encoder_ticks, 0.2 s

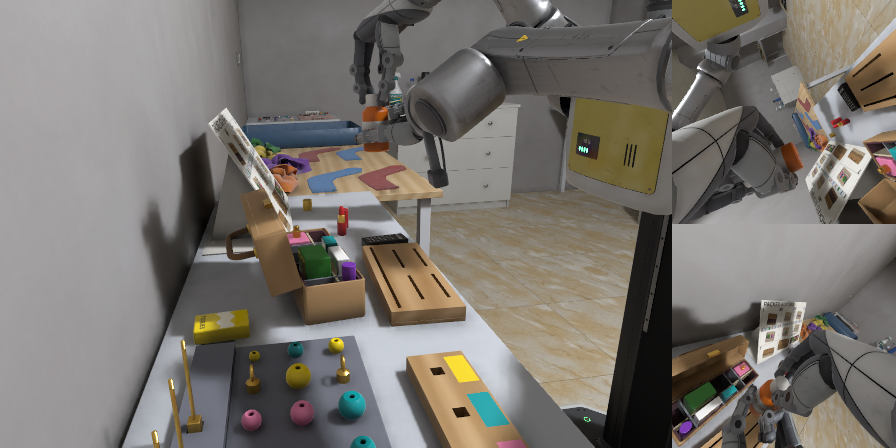R joints 138 30 -102 109 116 -97 155, 531 2 316, 6 -6 -100, 42 -90 8, 17, tips 16 33 134, 25 66 136, 7 66 135, -11 47 60. L joints 71 69 -61 133 128 -16 -115, 532 1 253, 62 -74 -26, 77 64 0, 19, tips 14 -25 134, 16 -70 135, 7 -49 67, -11 -47 60. Torso joints 627. Base. Camera 698 730 354, -13 -94 -31, -99 15 -3
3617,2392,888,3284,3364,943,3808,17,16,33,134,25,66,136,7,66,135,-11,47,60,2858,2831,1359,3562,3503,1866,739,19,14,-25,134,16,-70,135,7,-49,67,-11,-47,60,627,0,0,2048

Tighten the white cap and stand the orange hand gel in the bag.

3617,2392,886,3285,3361,942,3807,2,20,61,123,23,48,129,7,57,131,-11,46,61,2858,2835,1358,3565,3502,1869,740,17,14,-25,134,16,-71,135,7,-48,68,-11,-46,60,627,0,0,2048
